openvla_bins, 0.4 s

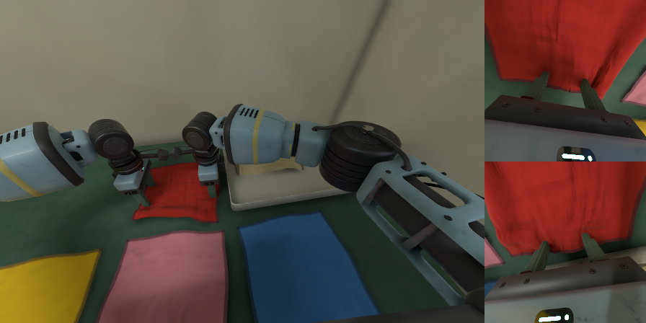R -95 77 529, -1 71 71, -14 -70 70, 62. L -289 98 508, 0 71 70, 16 70 -70, 61. Base. Head -5 45. Camera 442, 0 -71 -71

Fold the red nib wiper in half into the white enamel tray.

128 128 128 128 128 128 127 128 128 128 129 128 128 128 128 128 128 128 128
